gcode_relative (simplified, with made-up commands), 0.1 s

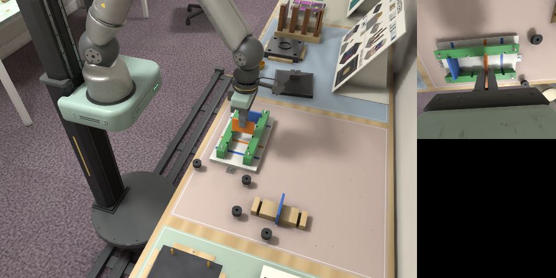R 504 -41 96, 0 0 -100, -2 -100 0, 5. Camera 661 -758 754, -25 66 -71, 94 33 -2

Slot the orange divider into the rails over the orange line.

G91 G1 X-0.2 Y-0.3 Z-0.8 A0.0 B0.0 C0.0 S0.0
